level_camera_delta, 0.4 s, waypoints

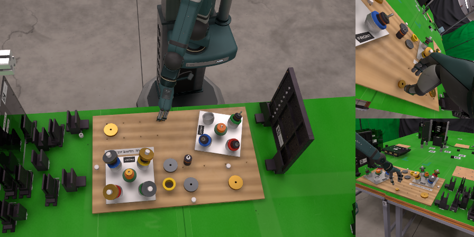R 13 1365 772, -17 99 0, -15 -2 -99, 42, tips 15 18 124, 22 75 125, 4 75 125. Base. Camera 1448, 5 88 48, 100 -6 0

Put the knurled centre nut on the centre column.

R492530503500501501500t500499500i500500500m500500500
